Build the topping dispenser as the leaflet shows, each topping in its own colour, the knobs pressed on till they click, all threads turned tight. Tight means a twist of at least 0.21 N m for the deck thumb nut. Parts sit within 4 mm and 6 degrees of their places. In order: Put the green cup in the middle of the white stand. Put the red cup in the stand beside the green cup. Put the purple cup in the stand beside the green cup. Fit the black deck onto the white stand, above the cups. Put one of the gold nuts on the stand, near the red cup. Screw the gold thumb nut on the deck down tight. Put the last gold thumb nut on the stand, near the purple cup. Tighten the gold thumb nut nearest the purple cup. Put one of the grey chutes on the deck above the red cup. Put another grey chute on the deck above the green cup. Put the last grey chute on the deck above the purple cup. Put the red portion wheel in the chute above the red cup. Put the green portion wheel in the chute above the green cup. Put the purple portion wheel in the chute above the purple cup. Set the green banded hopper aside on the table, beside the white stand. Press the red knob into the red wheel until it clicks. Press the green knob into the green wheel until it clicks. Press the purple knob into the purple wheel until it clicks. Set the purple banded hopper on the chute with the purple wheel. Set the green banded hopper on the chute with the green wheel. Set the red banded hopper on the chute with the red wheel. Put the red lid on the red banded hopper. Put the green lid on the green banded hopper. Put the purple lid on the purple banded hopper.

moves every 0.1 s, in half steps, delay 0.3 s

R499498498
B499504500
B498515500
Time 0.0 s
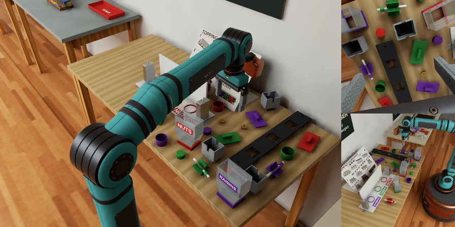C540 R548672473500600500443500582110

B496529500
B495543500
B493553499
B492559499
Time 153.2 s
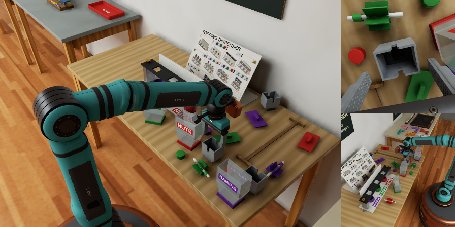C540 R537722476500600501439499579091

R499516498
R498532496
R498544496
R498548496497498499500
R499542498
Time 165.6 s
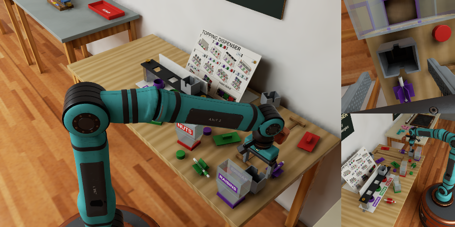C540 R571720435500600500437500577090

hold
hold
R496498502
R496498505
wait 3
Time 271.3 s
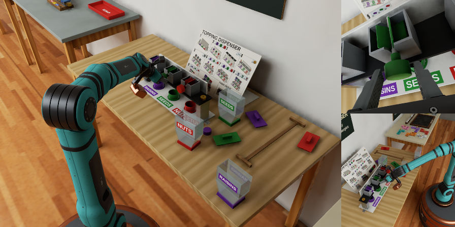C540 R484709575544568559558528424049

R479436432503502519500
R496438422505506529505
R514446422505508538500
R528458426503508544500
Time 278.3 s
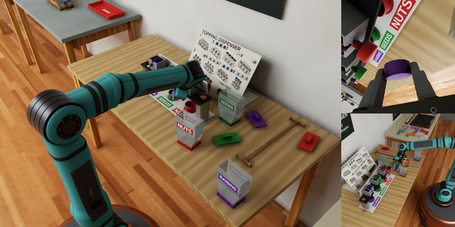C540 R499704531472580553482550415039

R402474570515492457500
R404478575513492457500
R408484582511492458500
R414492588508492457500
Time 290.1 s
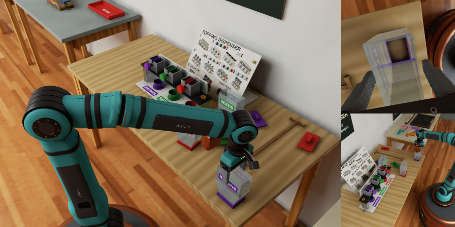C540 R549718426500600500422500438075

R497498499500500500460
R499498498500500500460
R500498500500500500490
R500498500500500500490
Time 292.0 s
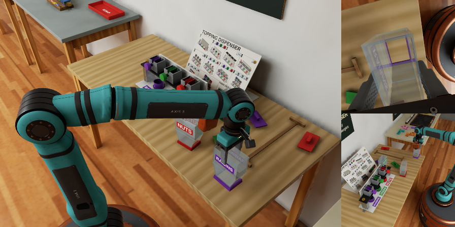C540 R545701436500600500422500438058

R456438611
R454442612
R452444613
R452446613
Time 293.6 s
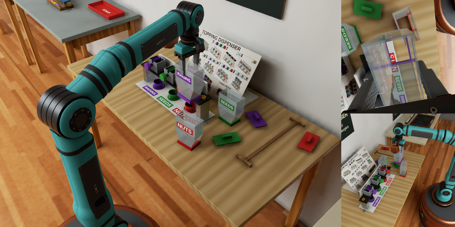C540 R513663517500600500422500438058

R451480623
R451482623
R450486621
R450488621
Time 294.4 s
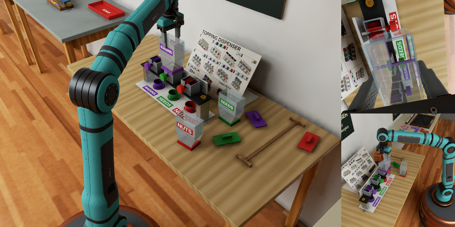C540 R495656561500600500422500438058

R452504620
R451510618
R452518616
R456526606
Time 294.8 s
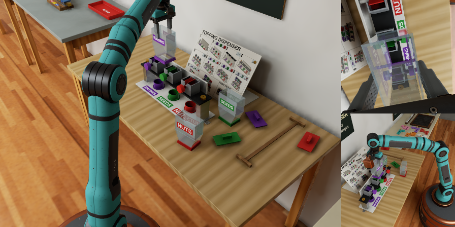C540 R486656583500600500422500438058

R465538585
R475546559
R485544531
R494536510
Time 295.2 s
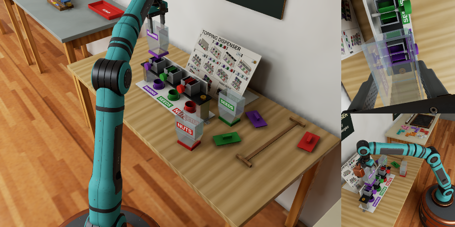C540 R478660604500600500422500438058

R497520499
hold
hold
hold
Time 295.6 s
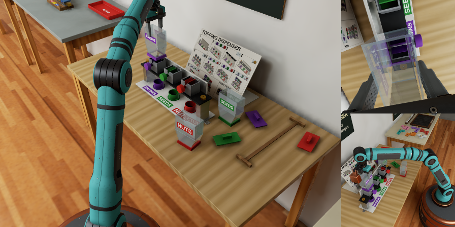C540 R475668611500600500422500438058

R501496497
hold
R503494496
R502494495
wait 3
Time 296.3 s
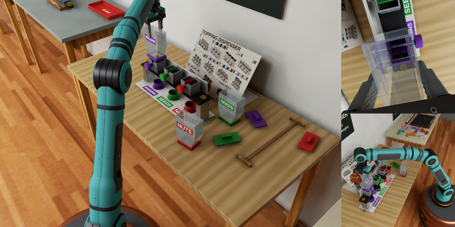C540 R476669610500600500422500438058

hold
R499500498
R499504498
R499506498
R498508496
R498508496
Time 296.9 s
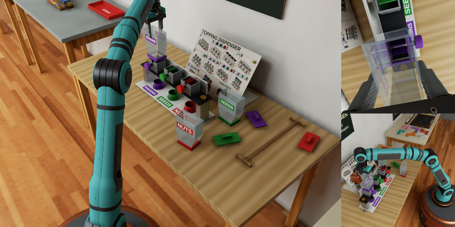C540 R476669610500600500422500438058

R498508496
R501508497
R501508497
R501508497
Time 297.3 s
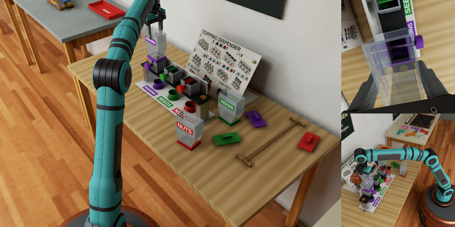C540 R476671610500600500422500438058

R498508496
R498510496
R498508496
R501504497
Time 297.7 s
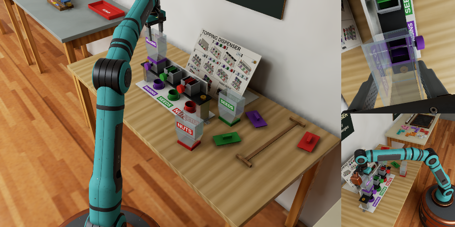C540 R476673610500600500422500438058

hold
hold
R499496498
hold
hold
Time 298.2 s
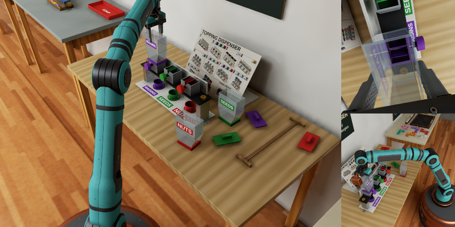C540 R476675610500600500422500438058

R500496496
hold
hold
R501498497500502500510
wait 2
R498496496
hold
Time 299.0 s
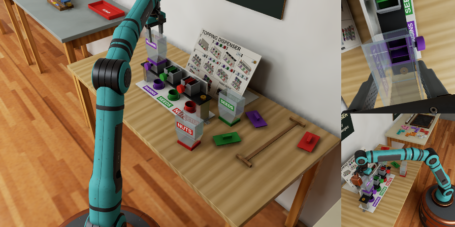C540 R476675610500600500422500438061

hold
hold
hold
hold
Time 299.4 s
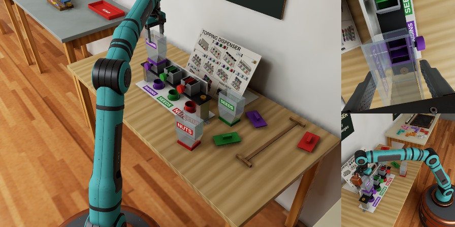C540 R476675610500600500421500438068

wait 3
R498482496
R498466496
R498444496
R502434495
R513432486
R528442473500500500506
R554458452
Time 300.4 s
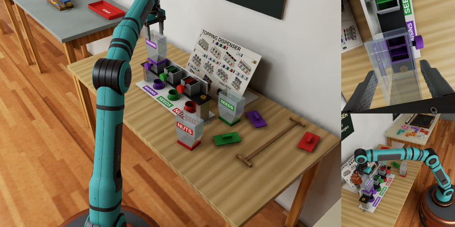C540 R475671610500600500421500438068

R574476435
R587492422
R594508419
R596516418
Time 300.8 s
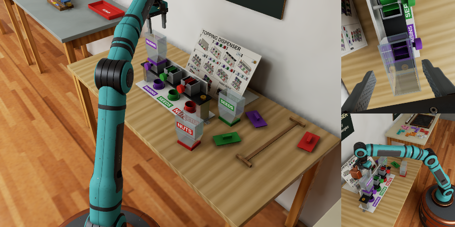C540 R480661607500600500421500438074

R596524418
R594528419
R593534419
R591538420
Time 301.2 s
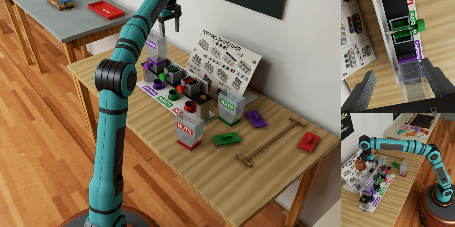C540 R497661593500600500421500438074

R591542420
R591544420
R592546422
R590546423
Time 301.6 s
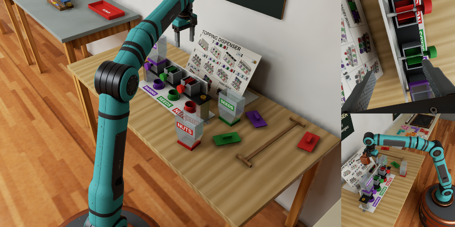C540 R514668579500600500421500438074

R590548423
R590550423
R590548423
R588548424
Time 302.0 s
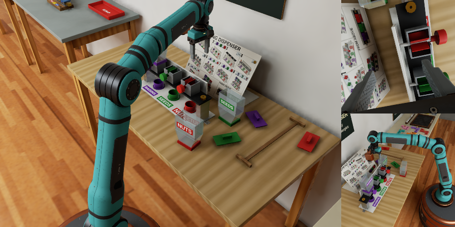C540 R530676565500600500421500438074

R587550425
R583554427
R579556432
R563558445
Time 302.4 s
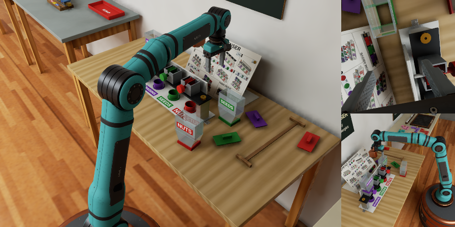C540 R547686552500600500421500438074

R546554459
R524548478
R509536488
R501522497
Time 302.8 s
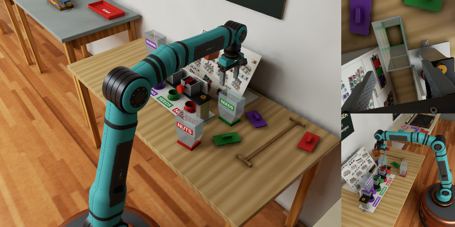C540 R561696540500600500421500438074

hold
hold
R499498498
hold
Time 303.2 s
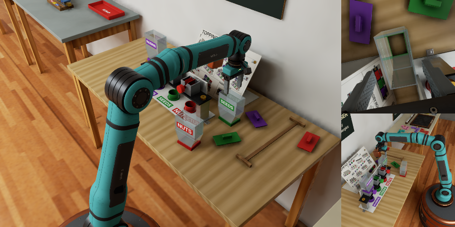C540 R564704537500600500421500438074

hold
R499506498
R499518498
R499538498
R500552500502500499500
R500556500
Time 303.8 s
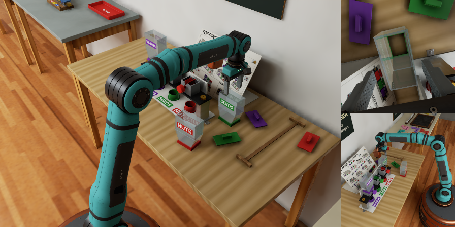C540 R564705537500600500421500438074

R499550498
R499536498
R499522498
hold
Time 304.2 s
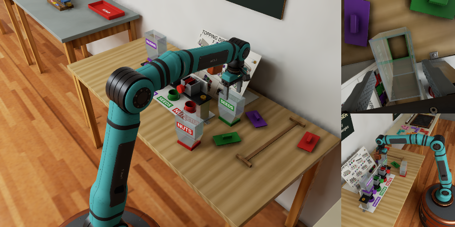C540 R564713538500600500421500438074

hold
hold
R499496498500500500460
R499498498500500500460
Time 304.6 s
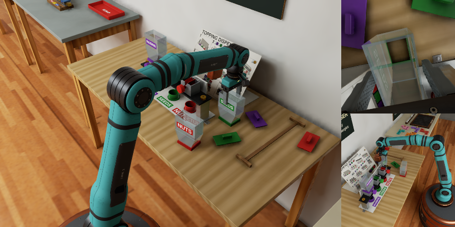C540 R564719538500600500421501438074

R499498498500500500460
R499498498500500500490
R499498498500500500490
R499498498500500500490
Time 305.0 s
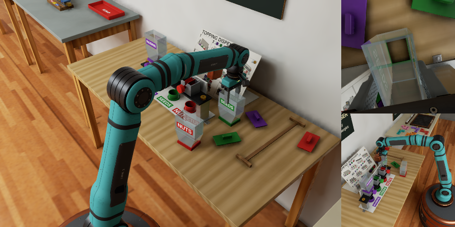C540 R564718538500600500421501438058

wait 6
R497498499
hold
hold
R499484498
R498466501
R496438509
R487418523502500499500
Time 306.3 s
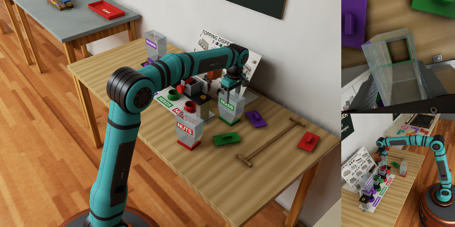C540 R564718538501600500421501438058

R476404543
R464400563
R456402577
R450408584
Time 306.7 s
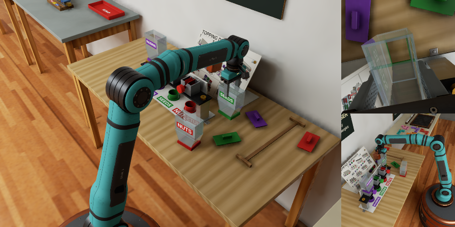C540 R563708540501600501421501438058

R447410586
R441412585
R436414583
R431416579
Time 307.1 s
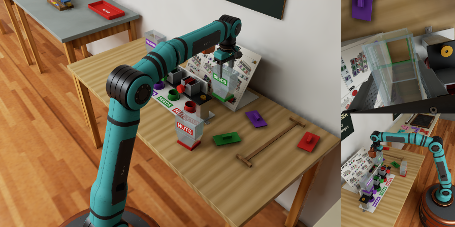C540 R555691554501600501421501438058

R422420570
R411426562
R398432551500500500500
R386442542
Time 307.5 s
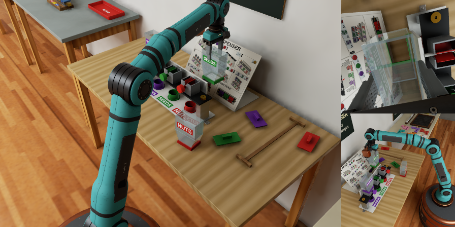C540 R544676570501600501421501438058

R379458532
R374470524
R375484518
R384496513
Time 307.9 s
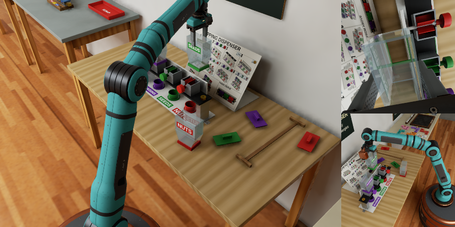C540 R528666578501600500421501438058

R405510509499500503500
R429520504
R460530502
R481530499
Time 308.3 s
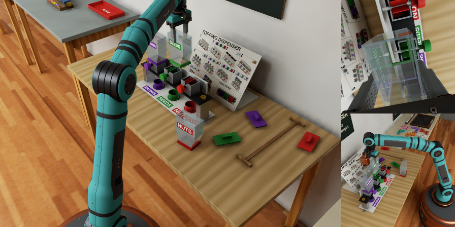C540 R503663583501600500421501438058

R494520497
hold
hold
R501496497
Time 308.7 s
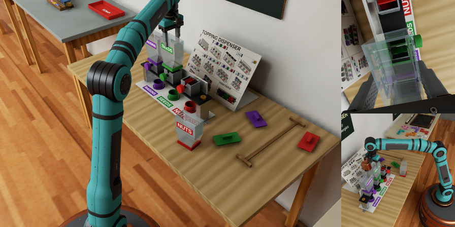C540 R496669584500600500421500438058

hold
hold
hold
R500496496
R500494496
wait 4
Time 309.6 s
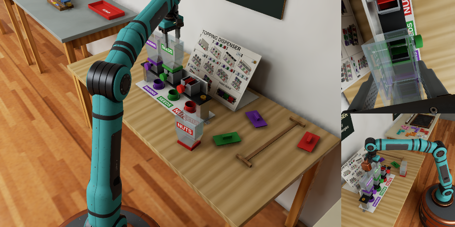C540 R496669584500600500421500438058

R500500496502502499500
R500504496
R500508496502502499500
R501508497
R499508498
R499508498
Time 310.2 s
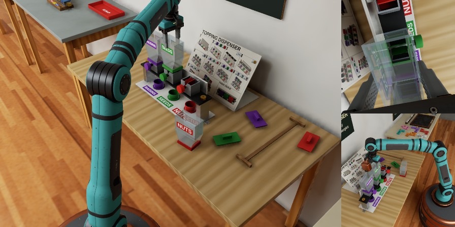C540 R496670583500600500421501439058

R499508498
R501508497
R500508496
R500508496
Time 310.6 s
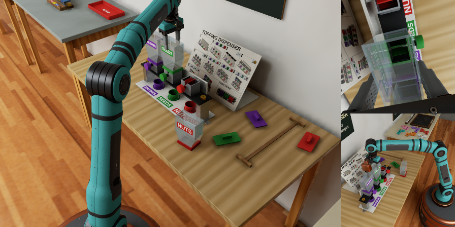C540 R497672584501600501421501439058

R498508496
R499508498
hold
hold
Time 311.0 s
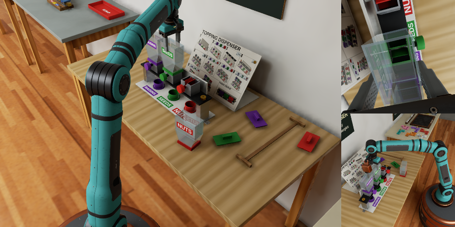C540 R497674583501600501421501439058

R499496498
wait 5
R501498497500500500510
hold
hold
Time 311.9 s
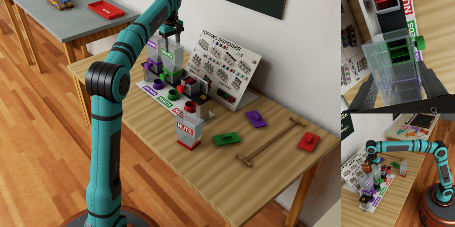C540 R496675584501600501421501439058

hold
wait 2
R501480497
R501464497
R500442496
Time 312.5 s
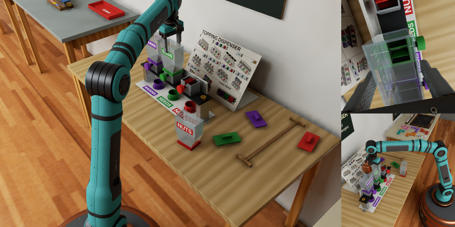C540 R497675584501600501421501439068

R500432491
R504434475
R509448450500498500506
R514470417500496500500
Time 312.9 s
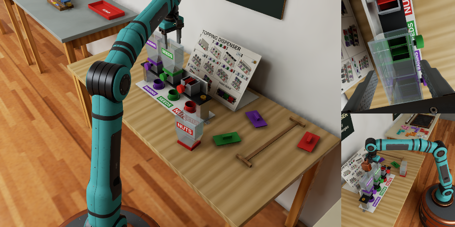C540 R497669584501600501421501439068

R517488390500494500500
R522508374500494500500
R524522368500494500500
R524540373500494500500
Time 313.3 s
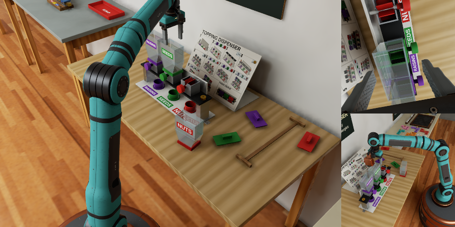C540 R498661576501600501421501438074

R523550376500492500500
R522558378500492500500
R521562381500492500500
R521566384500492500500
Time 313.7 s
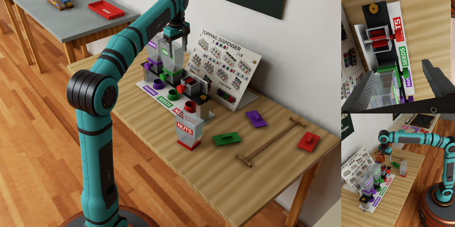C540 R503666551500600501424501435074

R521568384499492498500
R521568384499492498500
R522568385497492499500
R522570390498492501500
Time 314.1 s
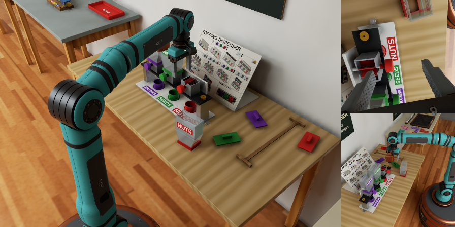C540 R507678530500600501428501431074

R520570395
R515568412500496500500
R509562433
R507554462
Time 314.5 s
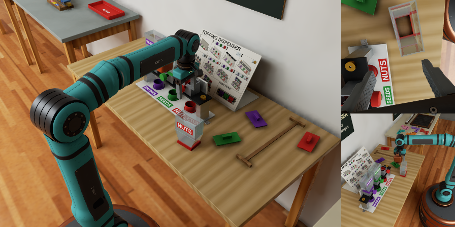C540 R511691510500600501431500427074

R502542483
R500524496
hold
hold
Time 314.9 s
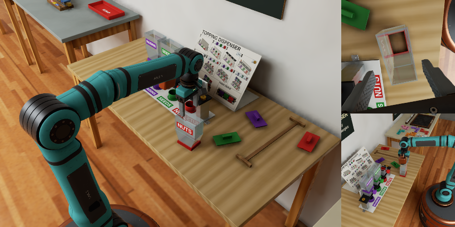C540 R513702499500600501432501426074

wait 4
R498498501
hold
hold
hold
